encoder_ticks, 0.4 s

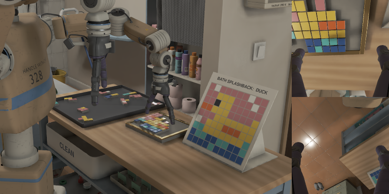R joints 155 30 -126 108 -76 50 67, 336 -270 357, 0 0 -100, 0 100 0, 126, tips 0 -74 146, 0 74 147. L joints 100 21 -117 68 -71 17 -88, 482 270 87, 0 0 -100, 70 -71 0, 126, tips 0 74 146, 0 -74 147. Torso joints 523. Base. Camera 510 -1300 688, -5 95 -32, 100 6 1
3808,2384,615,3278,1179,2622,2809,126,0,-74,146,0,74,147,3183,2290,714,2817,1246,2237,1047,126,0,74,146,0,-74,147,523,0,0,2048

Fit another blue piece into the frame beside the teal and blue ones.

3808,2384,615,3279,1179,2622,2810,126,0,-74,146,0,74,147,3227,2329,724,2876,1216,2243,1036,126,0,74,146,0,-74,147,523,0,0,2048
